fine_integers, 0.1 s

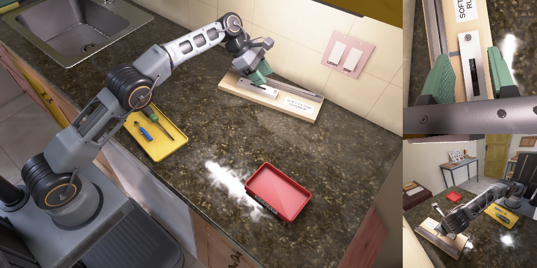R 702 -205 88, 16 -69 -71, -98 -21 -2, 41. Base. Camera 91 -520 686, 42 42 -80, 67 -74 -3
70199,-20539,8843,19633,-16005,8309,4147,0,0,0

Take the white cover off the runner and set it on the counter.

70294,-20634,6665,19732,-15912,8332,4147,-2,-1,0
